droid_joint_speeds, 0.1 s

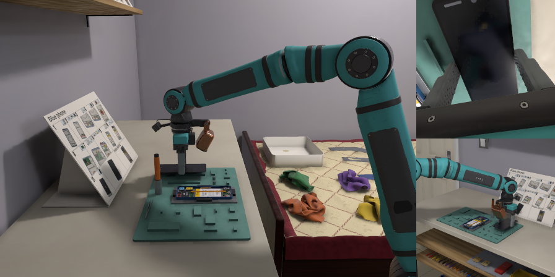R joints 24 14 95 0 71 150, 722 -299 842, 0 0 -100, 9 -100 0, 75. Base. Camera 538 821 1274, 8 -95 -29, -100 -8 -1

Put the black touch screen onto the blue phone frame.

[-0.20, -0.29, 0.35, 0.00, -0.06, 0.20, 0.33, 0.000, 0.000, 0.00]
